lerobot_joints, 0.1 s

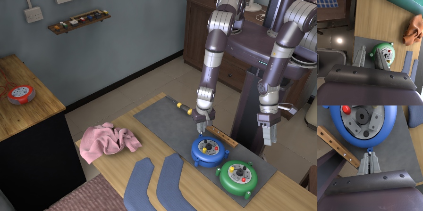R joints -26 65 21 81 2 15 140, 418 -10 81, -2 0 -100, 90 -43 -2, 8. L joints -6 0 94 81 -107 30 22, 328 268 168, 26 45 -85, 96 -6 26, 29. Torso joints 871. Base. Camera 1125 475 976, -50 -55 -67, -74 67 0
{"right_j1.pos": -26.2, "right_j2.pos": 64.7, "right_j3.pos": 20.8, "right_j4.pos": 80.7, "right_j5.pos": 1.9, "right_j6.pos": 15.0, "right_j7.pos": 139.5, "right_grip.pos": 8, "left_j1.pos": -6.4, "left_j2.pos": -0.1, "left_j3.pos": 94.3, "left_j4.pos": 81.5, "left_j5.pos": -106.6, "left_j6.pos": 30.1, "left_j7.pos": 22.4, "left_grip.pos": 31, "t1.pos": 870.5, "forward.pos": 0.0, "left.pos": 0.0, "turn_left.pos": 0.0}

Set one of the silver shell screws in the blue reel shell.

{"right_j1.pos": -26.5, "right_j2.pos": 64.6, "right_j3.pos": 20.9, "right_j4.pos": 80.9, "right_j5.pos": 0.2, "right_j6.pos": 14.2, "right_j7.pos": 141.5, "right_grip.pos": 0, "left_j1.pos": -6.4, "left_j2.pos": 0.0, "left_j3.pos": 94.3, "left_j4.pos": 81.4, "left_j5.pos": -106.6, "left_j6.pos": 30.1, "left_j7.pos": 22.3, "left_grip.pos": 31, "t1.pos": 870.5, "forward.pos": 0.1, "left.pos": 0.0, "turn_left.pos": 0.0}
